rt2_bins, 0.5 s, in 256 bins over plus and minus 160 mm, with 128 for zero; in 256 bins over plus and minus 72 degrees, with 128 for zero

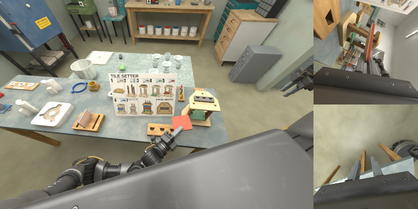R 323 -820 233, 1 1 -100, -85 53 0, 30. L 299 -197 138, 48 -88 0, 22 12 97, 9. Base. Camera 121 -19 671, 56 -15 -81, -25 -97 0

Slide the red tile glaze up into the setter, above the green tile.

0 128 128 128 128 128 128 186 107 50 111 139 107 111 241 128 128 128
